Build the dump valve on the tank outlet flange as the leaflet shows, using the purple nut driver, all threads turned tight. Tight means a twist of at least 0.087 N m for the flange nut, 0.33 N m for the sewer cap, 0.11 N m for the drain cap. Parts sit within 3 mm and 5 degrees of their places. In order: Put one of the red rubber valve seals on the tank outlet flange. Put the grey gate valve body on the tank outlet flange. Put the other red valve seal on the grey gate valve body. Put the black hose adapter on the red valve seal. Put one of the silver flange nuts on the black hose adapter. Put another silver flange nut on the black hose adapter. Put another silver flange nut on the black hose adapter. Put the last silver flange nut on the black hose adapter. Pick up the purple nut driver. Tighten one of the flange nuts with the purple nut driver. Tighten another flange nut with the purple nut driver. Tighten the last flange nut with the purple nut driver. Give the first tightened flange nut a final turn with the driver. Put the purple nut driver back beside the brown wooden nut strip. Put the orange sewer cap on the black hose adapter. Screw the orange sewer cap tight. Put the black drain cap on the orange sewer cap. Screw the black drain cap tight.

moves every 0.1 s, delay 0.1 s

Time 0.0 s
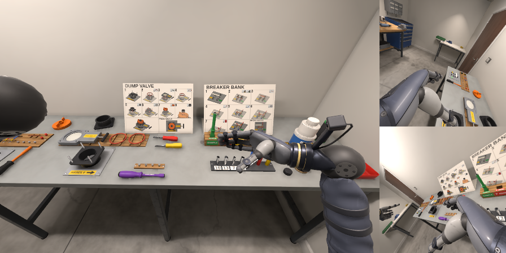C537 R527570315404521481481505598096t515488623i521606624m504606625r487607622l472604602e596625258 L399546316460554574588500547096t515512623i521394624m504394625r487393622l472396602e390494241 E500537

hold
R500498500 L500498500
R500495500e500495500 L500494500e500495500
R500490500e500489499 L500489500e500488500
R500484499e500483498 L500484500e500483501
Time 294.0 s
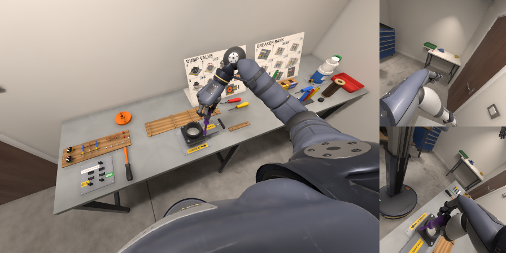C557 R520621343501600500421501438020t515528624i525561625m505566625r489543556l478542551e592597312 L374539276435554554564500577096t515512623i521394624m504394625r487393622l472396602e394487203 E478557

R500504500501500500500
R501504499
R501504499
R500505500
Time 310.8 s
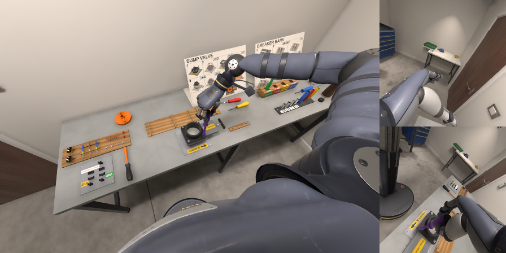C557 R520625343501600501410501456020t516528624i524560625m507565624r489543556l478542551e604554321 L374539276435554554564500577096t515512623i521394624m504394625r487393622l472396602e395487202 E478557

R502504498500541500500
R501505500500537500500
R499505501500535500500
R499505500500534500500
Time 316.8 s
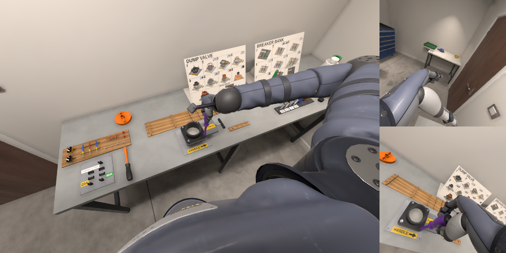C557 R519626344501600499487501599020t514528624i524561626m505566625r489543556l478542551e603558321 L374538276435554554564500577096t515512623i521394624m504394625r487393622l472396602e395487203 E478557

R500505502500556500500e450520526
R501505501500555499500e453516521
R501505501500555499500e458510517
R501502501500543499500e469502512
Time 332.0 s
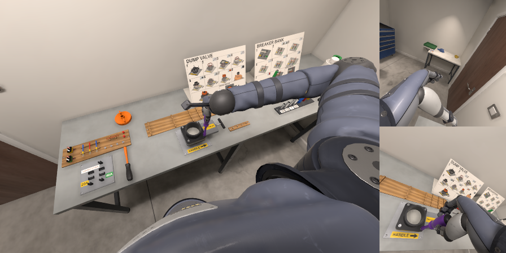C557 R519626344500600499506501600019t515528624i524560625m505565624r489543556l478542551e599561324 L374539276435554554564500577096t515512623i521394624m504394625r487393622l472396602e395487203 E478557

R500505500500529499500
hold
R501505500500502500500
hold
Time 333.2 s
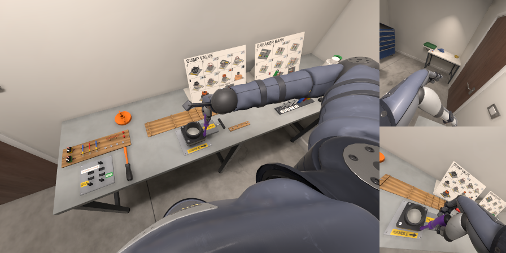C557 R519625343502600499481502598020t515528624i524560625m505566625r489543556l478542551e601560323 L374538276435554554564500577096t515512623i521394624m504394625r487393622l472396602e395487202 E478557

R500499499500451501500
R500499499500456501500e520487480
R500499499500461501500
R501499500500464501500
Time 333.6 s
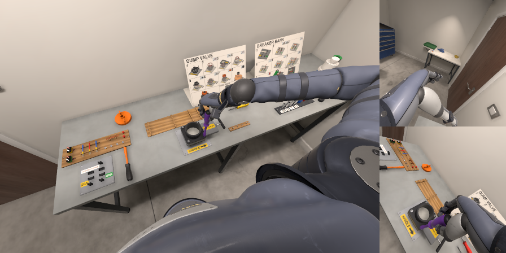C557 R520625343503600500423502564020t515528624i524560625m505566625r489543556l478542551e613555312 L374539276435554554564500577096t515512623i521394624m504394625r487393622l472396602e395487202 E478557

R501499500500466501500
R501499500500467501500
R501499500500466501500
R501499500499464501500
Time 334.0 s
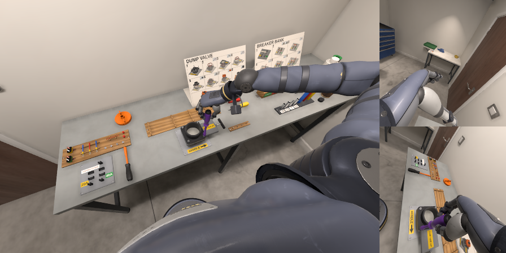C557 R520625343502600501402502520020t515528624i524560625m505566625r489543556l478542551e613552311 L374539276435554554564500577096t515512623i521394624m504394625r487393622l472396602e395487202 E478557

R500499500499462501500
R500500500500459500500
R501500500500454500500
R501502500500459500500
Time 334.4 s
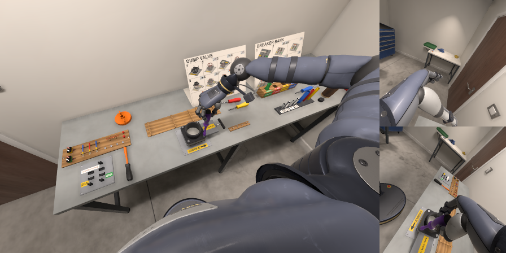C557 R520625343501600501407501463020t515528624i524560625m505566625r489543556l478542551e608554316 L374539276435554554564500577096t515512623i521394624m504394625r487393622l472396602e395487202 E478557

R500507500500478501500
R500509500500493500500
hold
R502505499
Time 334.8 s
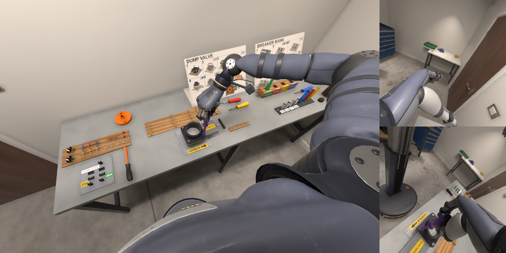C557 R520626343500600501422501437019t515528624i524560625m505566624r489543556l478542551e602556322 L374539276435554554564500577096t515512623i521394624m504394625r487393622l472396602e395487202 E478557

hold
hold
R501505501500509499500e504497497
R501505500500516499500e509496493
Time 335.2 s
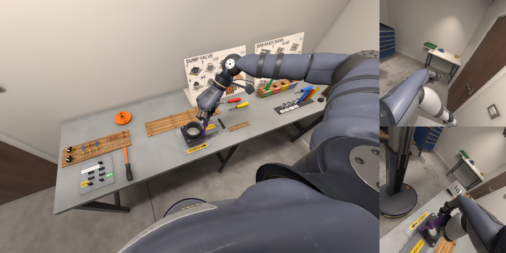C557 R520626343500600501421501438019t515528624i524560625m505566624r489543556l478542551e602556322 L374539276435554554564500577096t515512623i521394624m504394625r487393622l472396602e395487203 E478557

R501505499500519500500
R501505499500520500500
R501505499499520500500
R501505500499519500500
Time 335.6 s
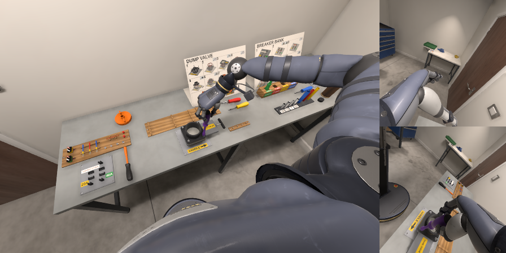C557 R520626343500600501407501462019t515528624i524560625m505566624r489543556l478542551e606554319 L374539276435554554564500577096t515512623i521394624m504394625r487393622l472396602e395487203 E478557

R500505500500519500500
R501505500500520499500
R501505500500520499500
R501505500500518500500
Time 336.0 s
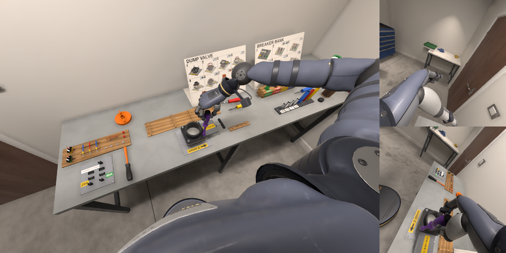C557 R520626343501600501401501489019t515528624i524560625m505566624r489543556l478542551e610554315 L374539276435554554564500577096t515512623i521394624m504394625r487393622l472396602e395487203 E478557

R501505499500512500500
hold
hold
hold
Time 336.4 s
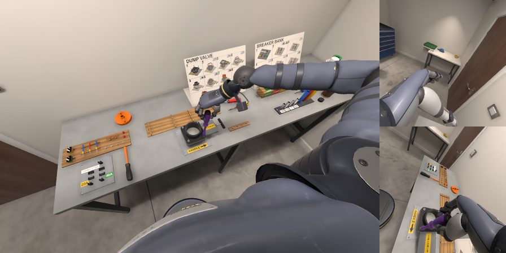C557 R520626343501600501400501503019t515528624i524560625m505566624r489543556l478542551e612554313 L374539276435554554564500577096t515512623i521394624m504394625r487393622l472396602e395487203 E478557

R501505500499508500500
R501505500499516500500e503497497
R501505499500519500500
R500505499500519500500
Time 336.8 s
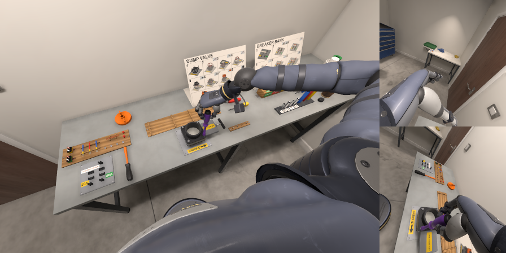C557 R520626343501600501401501517019t515528624i524560625m505565624r489543556l478542551e613553312 L374539276435554554564500577096t515512623i521394624m504394625r487393622l472396602e395487203 E478557

R500505499499519500500
R500505500499520499500
R500505500500520499500
R500505500500519500500
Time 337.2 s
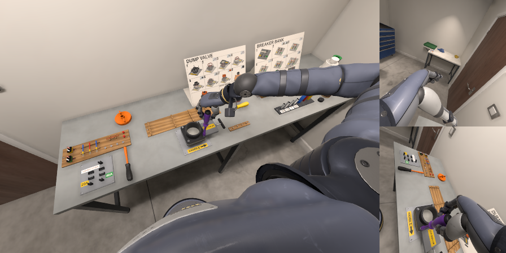C557 R519626343501600500408501540019t515528624i524560625m505566624r489543556l478542551e614553311 L374539276435554554564500577096t515512623i521394624m504394625r487393622l472396602e395487203 E478557

R501505500500519500500
R501505500500519500500
R500505500500512501500
hold
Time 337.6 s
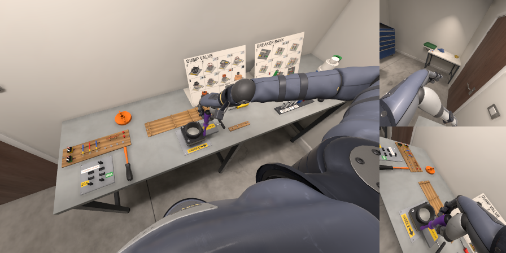C557 R519626343501600501424501565019t514528624i524560625m505566624r489543556l478542551e613555312 L374539276435554554564500577096t515512623i521394624m504394625r487393622l472396602e395487203 E478557

R501505500499501500500
hold
hold
R501505499499508500500
